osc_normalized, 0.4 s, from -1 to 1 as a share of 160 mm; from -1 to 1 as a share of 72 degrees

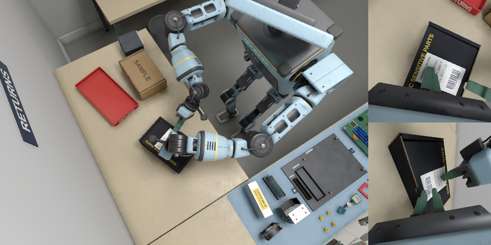R 594 50 924, 71 24 -66, 62 23 75, 14. L 686 92 912, 17 -33 -93, -87 -50 2, 0. Base. Camera 754 372 1958, -19 -30 -94, -85 53 0

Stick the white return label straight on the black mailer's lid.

[0.095, -0.388, 0.212, -0.103, 0.287, 0.000, 0.74, -0.189, -0.070, 0.087, 0.000, 0.000, 0.000, 1.00, 0.000, 0.000, 0.000]
